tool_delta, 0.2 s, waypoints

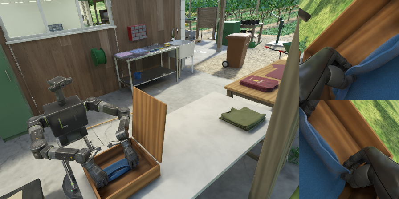R -364 939 721, -3 100 2, 84 3 -54, 3, tips 21 35 125, 29 54 126, 6 51 127, -13 48 122, -28 49 109. L -205 942 842, -1 100 3, -54 -3 84, 5, tips 18 -33 125, 21 -54 127, 1 -51 127, -13 -47 122, -28 -49 109. Base. Camera 982, -4 47 88, 100 9 0

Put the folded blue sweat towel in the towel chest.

R500500502500500500497t498532485i491482491m499489494r500500500l500501500 L499500501500500500496t500467485i499521491m504513494r500500500l500499500 B500500500
